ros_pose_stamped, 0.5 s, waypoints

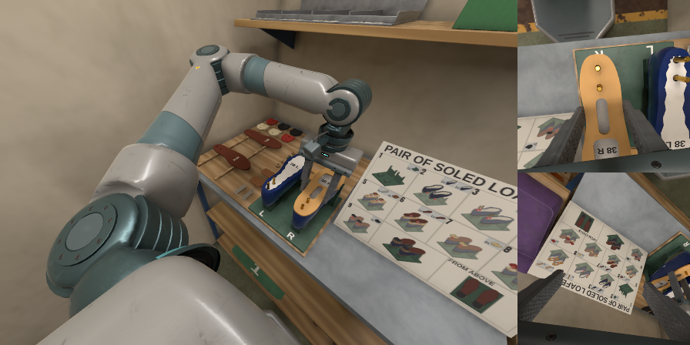R 414 -220 387, 48 26 -84, -47 88 0, 128. L 460 158 154, 0 0 -100, -5 100 1, 60. Base. Camera 115 56 541, 53 49 -69, 68 -73 0
right_pose: {position: {x: 0.4140, y: -0.2196, z: 0.3872}, orientation: {x: -0.232, y: 0.931, z: 0.069, w: 0.275}}
right_gripper: {position: 0.1280}
left_pose: {position: {x: 0.4604, y: 0.1577, z: 0.1536}, orientation: {x: 0.027, y: -1.000, z: -0.002, w: 0.000}}
left_gripper: {position: 0.0597}
base: {forward: 0.0000, left: 0.0000, turn_left: 0.000}

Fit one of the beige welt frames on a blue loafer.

right_pose: {position: {x: 0.4138, y: -0.2198, z: 0.3872}, orientation: {x: -0.232, y: 0.931, z: 0.069, w: 0.275}}
left_pose: {position: {x: 0.4600, y: 0.1573, z: 0.1464}, orientation: {x: 0.028, y: -1.000, z: -0.002, w: 0.000}}
left_gripper: {position: 0.0547}
base: {forward: 0.0000, left: 0.0002, turn_left: 0.000}
